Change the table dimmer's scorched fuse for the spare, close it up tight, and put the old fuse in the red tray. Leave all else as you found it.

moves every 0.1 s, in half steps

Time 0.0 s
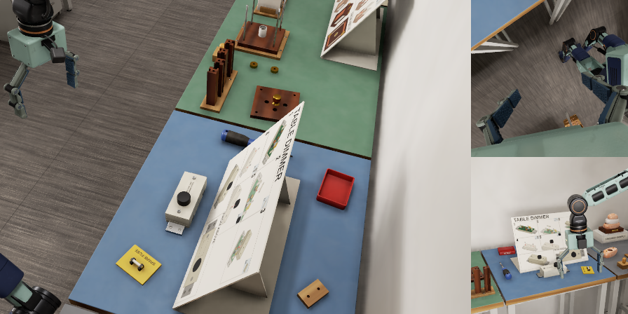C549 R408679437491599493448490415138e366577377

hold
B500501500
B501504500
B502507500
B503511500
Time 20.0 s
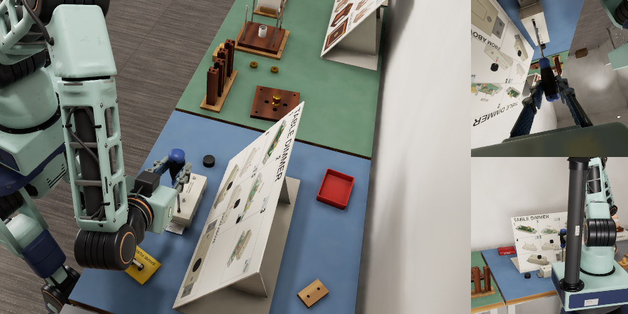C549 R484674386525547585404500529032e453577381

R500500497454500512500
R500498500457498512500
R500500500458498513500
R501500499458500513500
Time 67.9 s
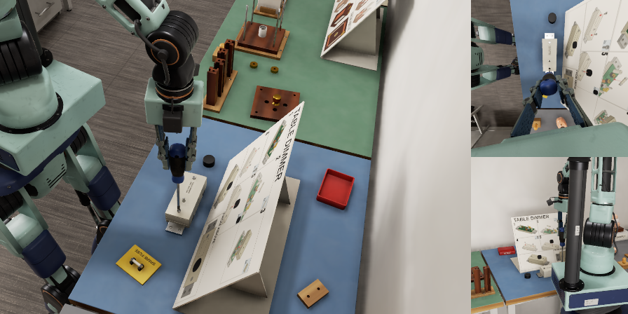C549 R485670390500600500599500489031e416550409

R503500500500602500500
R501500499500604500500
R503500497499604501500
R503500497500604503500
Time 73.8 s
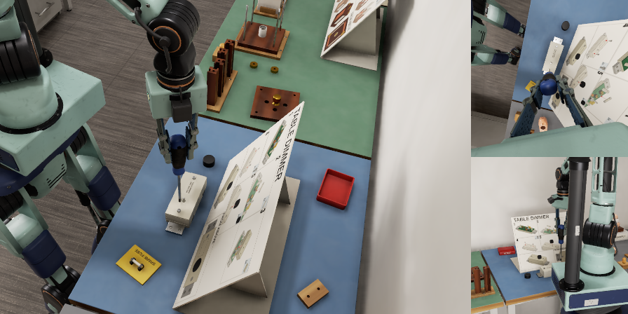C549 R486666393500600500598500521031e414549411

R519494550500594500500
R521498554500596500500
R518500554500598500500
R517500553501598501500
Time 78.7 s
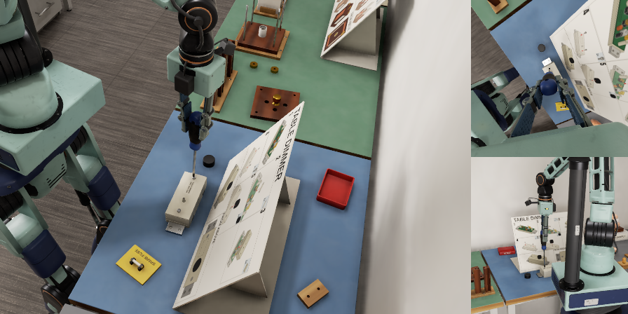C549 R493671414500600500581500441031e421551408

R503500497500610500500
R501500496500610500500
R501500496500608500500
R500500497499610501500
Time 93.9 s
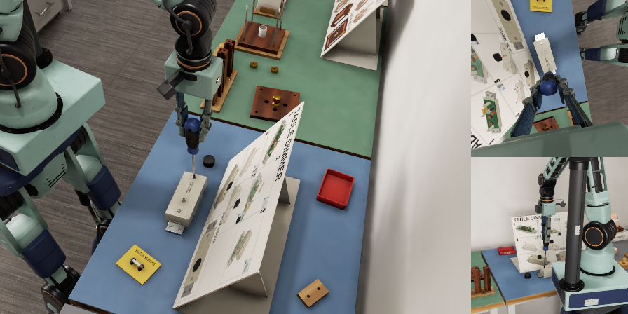C549 R492672413500600501402500522031e423550427

R503506497497390500500
R503506497497390500500
R503506497500388500500
R503506500500388500500
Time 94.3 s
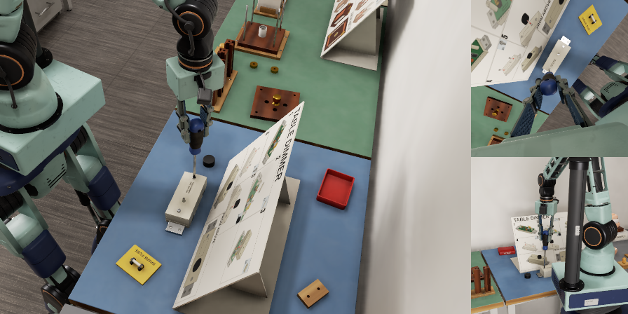C549 R493672413500600501418501442031e423550425

R503506500499390501500
R501506501497388500500
R501506501500390500500
R500506500500388500500
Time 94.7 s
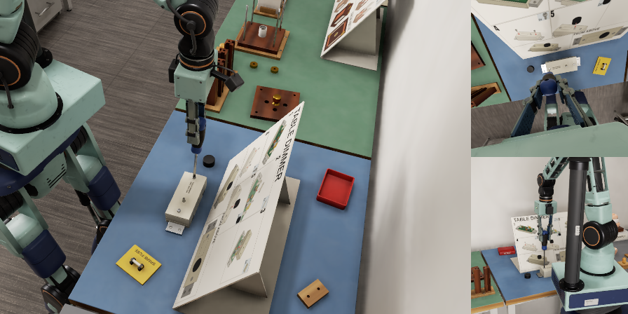C549 R493672413500600501488501401031e424550424

R501506501499390501500
R501506501497388500500
R499506501499388499500
R497506500499390499500e500500503
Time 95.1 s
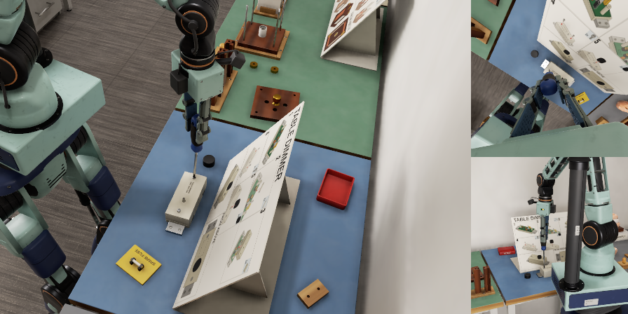C549 R493672414500600501566501425031e424550423

R497506500499388499500
R499506501497388500500
R499506499497388500500
R499506499499388499500
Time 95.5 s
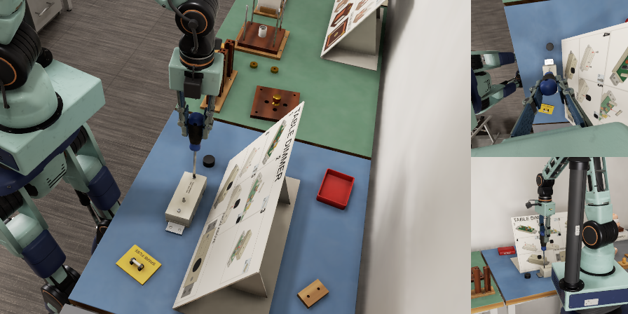C549 R493672414500600501600500499031e423550423

R497506497499388499500
R497506497499390499500
R497506497499390499500
R497506497499388499500
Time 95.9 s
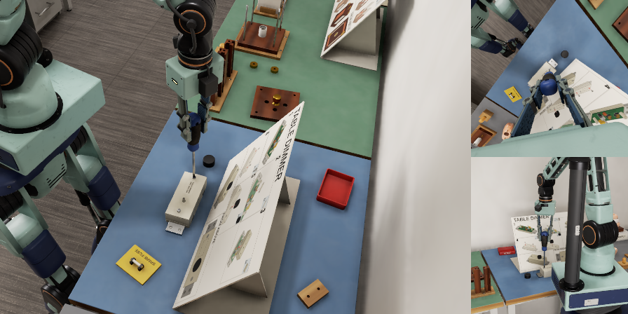C549 R492672414500600501568500573031e423550421

R497506497499396499500
R497508497499430499500
R500508497499466499500
R500508497497480500500
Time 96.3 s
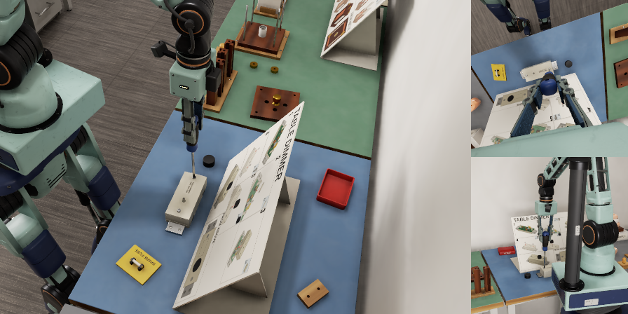C549 R492672414500600501529499596031e422550421

R501506499497484500500
R500508497497484500500e501502490
R499508499500484500500e502502474
R498508496500484500500e498502466
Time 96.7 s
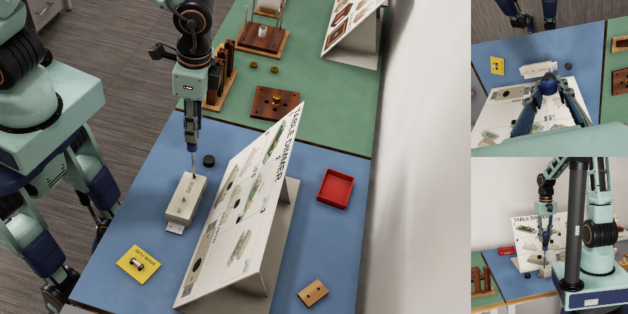C549 R492672414500600501517499599031e422550418

R499508499500486500500e501504463
R499508499500486500500e500506462
R499508499500484500500e501506460
R500508497500484500500e501506460
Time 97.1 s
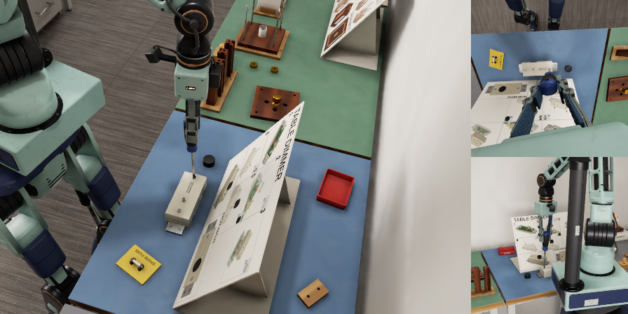C549 R491672414500600500505500600031e421550411

R500506497500486500500e501508460
R499506499500486500500e501508460
R499506499499486499500e501508463
R500506497500490500500
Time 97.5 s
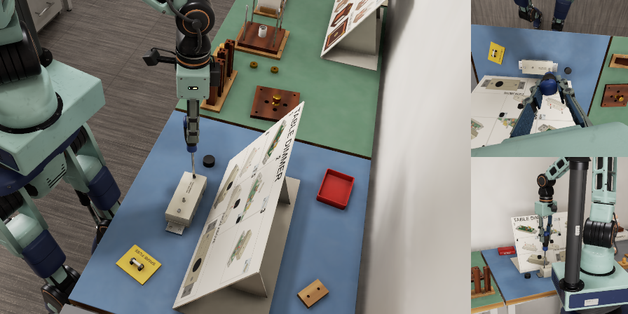C549 R491672414500600500494500600031e421552403

hold
hold
hold
R499496501499518499500e494498503
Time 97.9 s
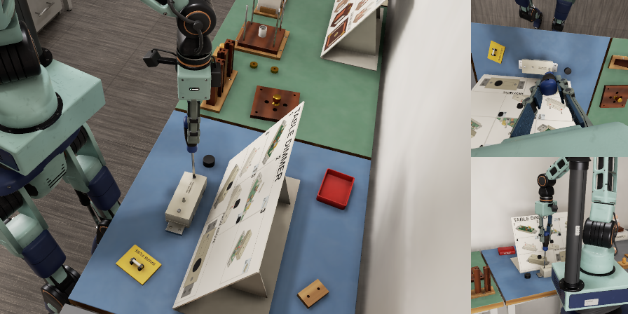C549 R491672414500600501495499600031e421552401

R500488503499538499500
R500488503499568501500
R500496503499596501500
R503500503500608500500
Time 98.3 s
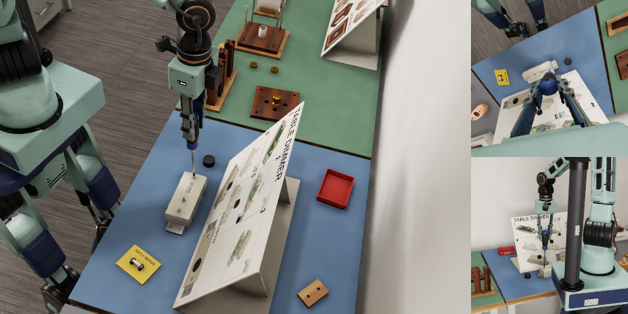C549 R492671414500600500550500586031e420551405

R503500503500610500500
R503500500499610501500
R504500501499610501500
R504500501500610500500
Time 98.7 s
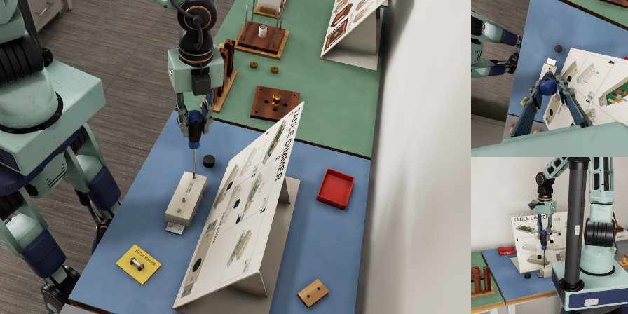C549 R492671415500600500598500521031e421550409

R504498498500610500500
R503498497500612500500
R503500497499610501500
R501500499499608501500
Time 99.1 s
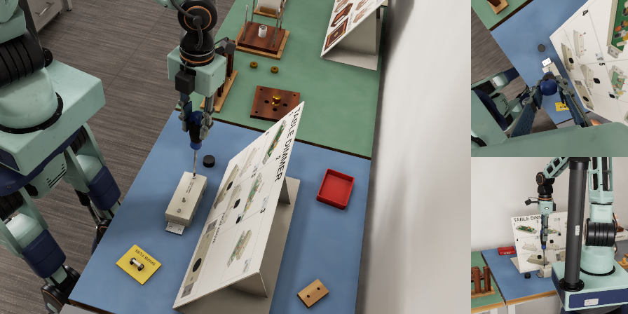C549 R493671414500600500581500441031e421550412

R501500499500610500500
R500500497500612500500
R498500496500612500500
R500500497500610500500
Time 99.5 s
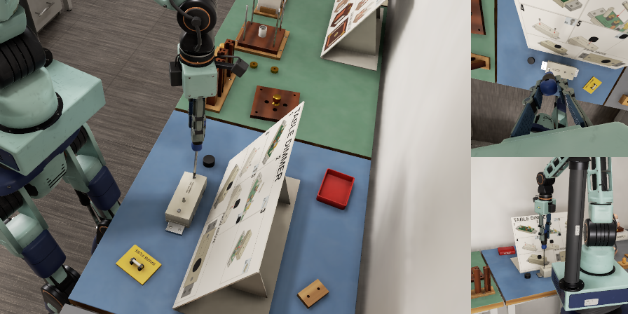C549 R493671413500600500510500400031e422550414

R500500497499612501500
R498500496499610501500
R497500497500610500500
R496500499500610500500
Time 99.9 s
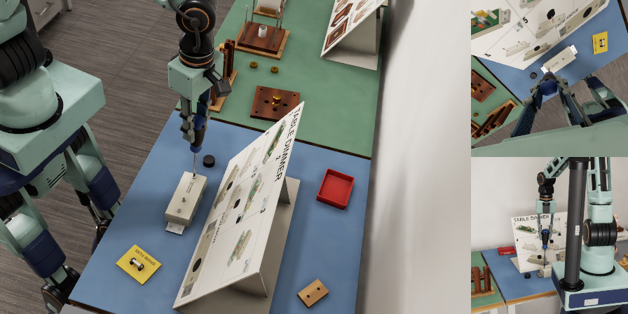C549 R493671413500600500433500426031e422550416

R497500500500608500500
R497500500500610500500
R497498500499610501500
R497498500499610501500
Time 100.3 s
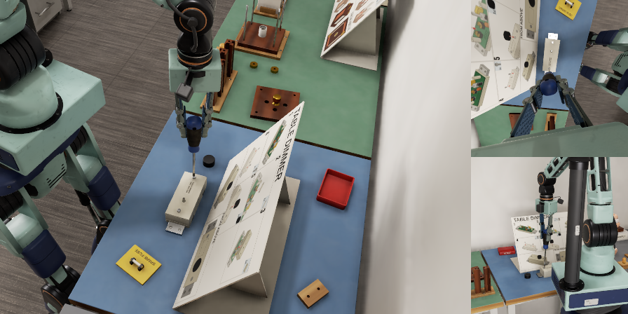C549 R492671413500600500400500500031e421550417

R499500501500610500500
R497500503499612499500
R497500503499610501500
R499500504500608500500
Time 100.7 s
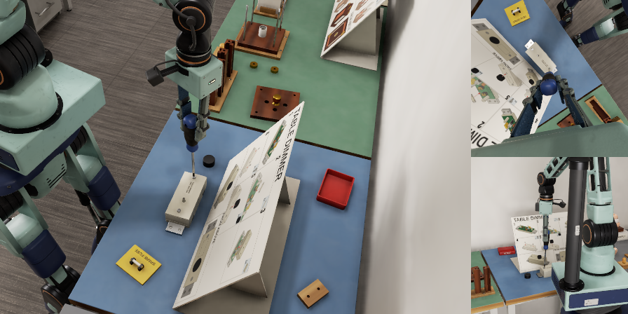C549 R491671413500600500433500575031e421549418

R500500503500604500500
R500500503500570500500
R499500501500532500500
R500500500500516500500
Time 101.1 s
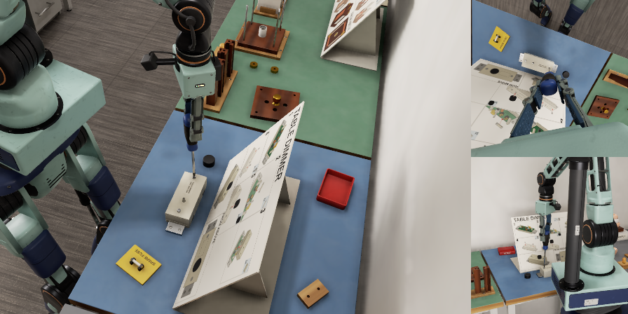C549 R491671414500600500472500596031e421549419

R500498500500514500500
R500498500499512501500
R500500500499512501500
R500500500500512500500
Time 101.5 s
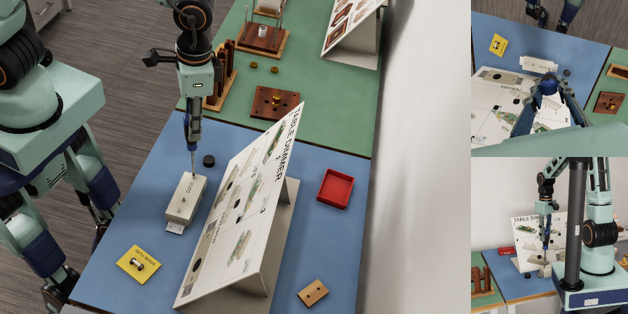C549 R492671414500600500482500598031e421549419

R500500500501512499500
R500500500500514500500
R500500500500514500500
R500500503500512500500
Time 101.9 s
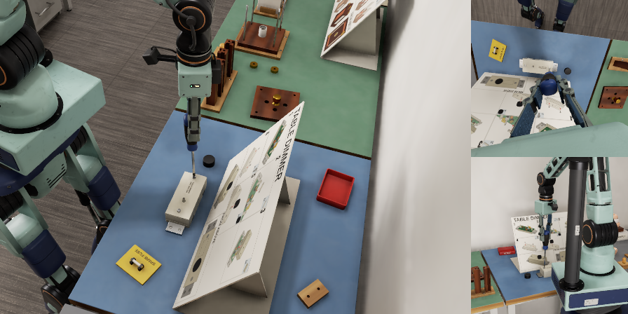C549 R492671414500600500491500600031e421549419

R499500501500512500500e501502511
R499500501499512501500e504502522
R501500501499512501500e503500530
R500500500500514500500e504500531
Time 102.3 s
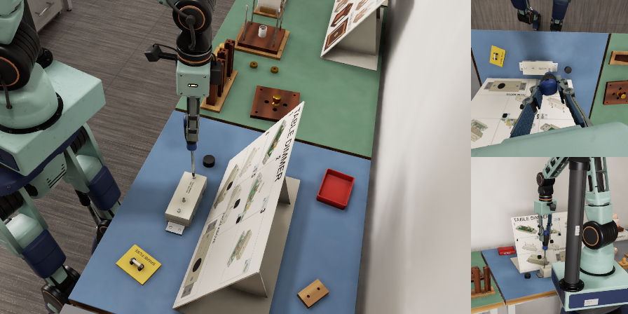C549 R492671414499600500501500600031e421550423

R500500500500514500500e504500531
R501498499499512499500e503502530
hold
hold
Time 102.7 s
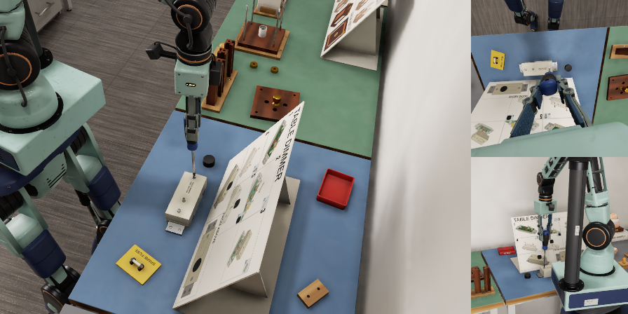C549 R492671414500600500508500600031e422550429

hold
hold
R499508501500484500500
R500514500500464500500
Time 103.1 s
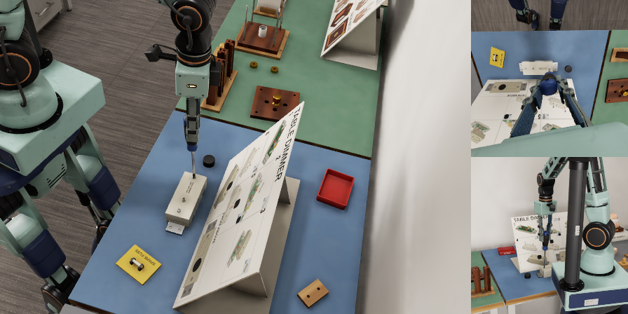C549 R492672414500600500499500600031e422550429

R499512499500432500500
R498506496500404500500
R498506496500392500500
R500506497500390500500
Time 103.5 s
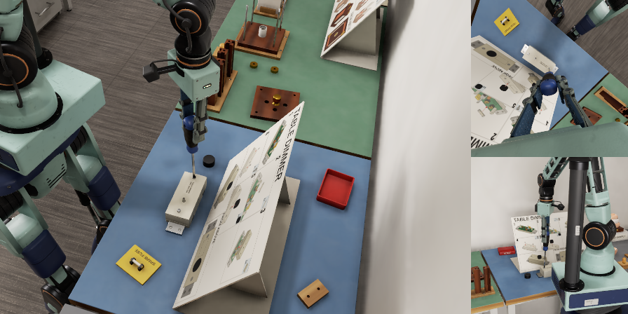C549 R492672414500600500435500576031e423550428

R500506497500388500500
R500506497500388500500
R501506499499388501500
R501506499499390501500
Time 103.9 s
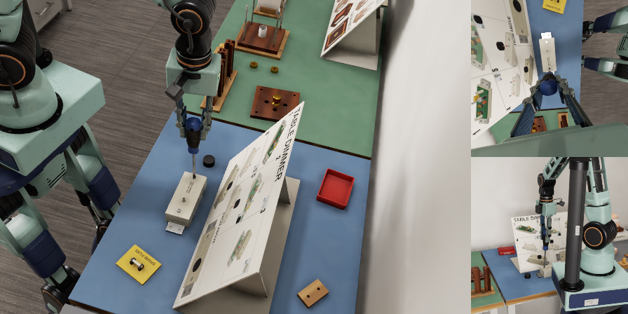C549 R492672414500600500400500502031e423550426

R501506499500388500500
R501506499500388500500
R500506500499390501500
R501506501499388501500
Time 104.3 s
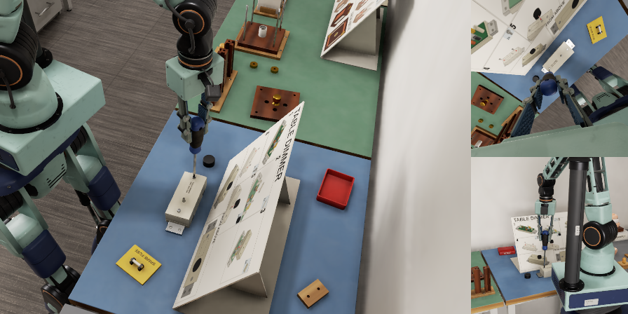C549 R492672414500600500432500427031e423550425

R500506500500388500500
R500506500500388500500
R500506500499390501500
R501506501499390501500e507502504
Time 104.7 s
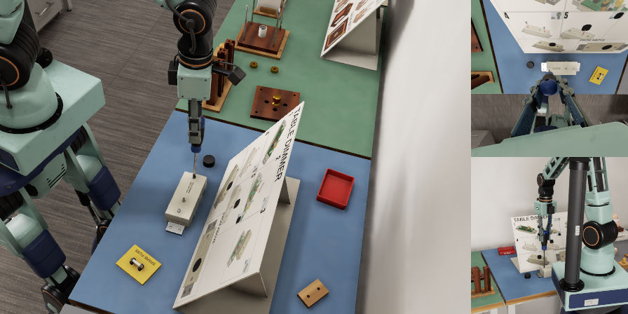C549 R493672414500600500509500400031e423550424

R500506500499388501500
R499506501500390500500
R497506500500388500500
R499506501500390500500
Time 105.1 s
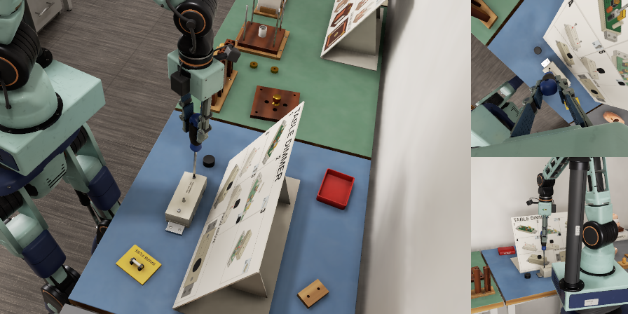C549 R493672414500600501580500440031e423550423

R499506501499390501500
R499506501500388500500
R497506500500388500500
R494508500500388500500
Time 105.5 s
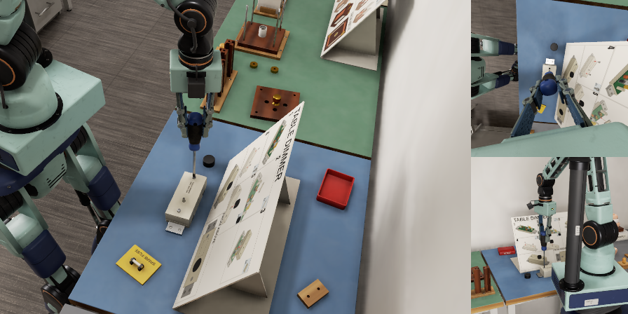C549 R492672414500600500598500519031e423550422

R494508500500388500500
R496508499500388500500
R496508499500390500500
R496508499500396500500
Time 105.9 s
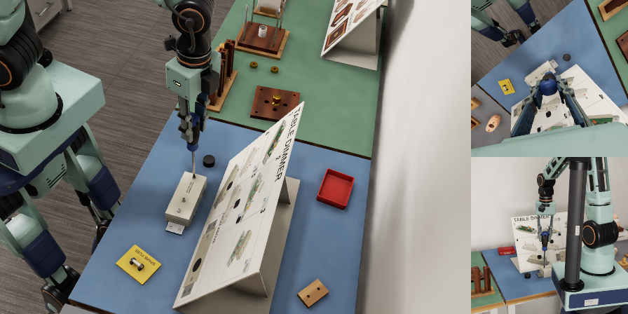C549 R492672414500600500552499585031e422550421

R499508499499428501500
R499508499499464501500
R499508499500482500500
R497508500500484500500
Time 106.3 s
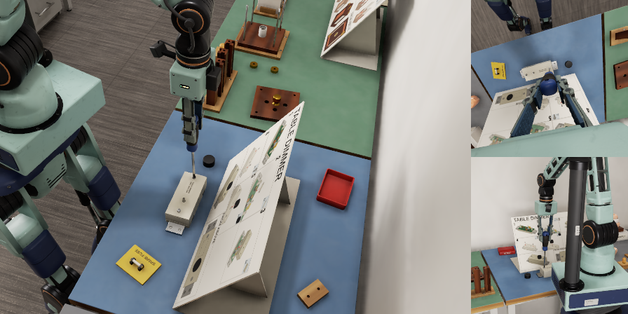C549 R491672414501600500526499597031e421550421

R499508501499484501500
R500508500499484501500e506502478
R499508499501484501500e504504463
R497508497501484501500e501504457
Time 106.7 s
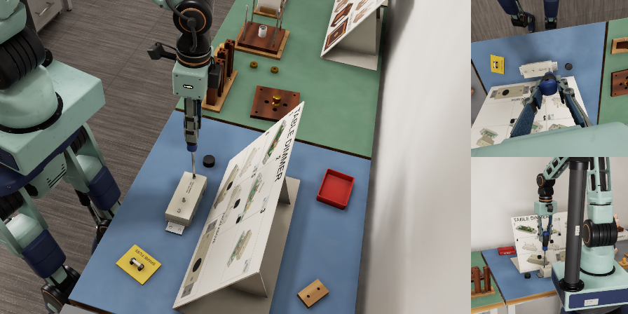C549 R492672414500600500514500599031e421550417

R499508499501484501500e501506460
R497508500500484500500e501506460
R497508500501486501500e502506459
R499506499501486501500e502508459
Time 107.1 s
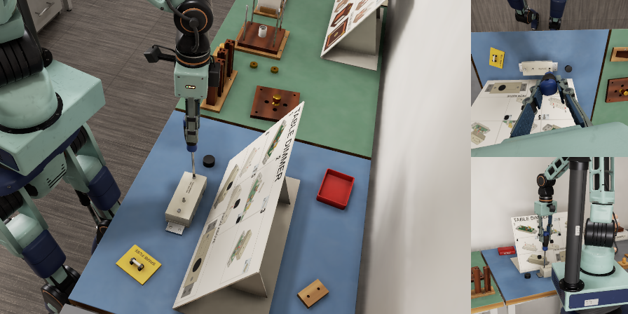C549 R491672414500600500503500600031e421550409

R499508499501484501500e504508457
R499506499501484501500e504508460
R499506499501490501500
hold
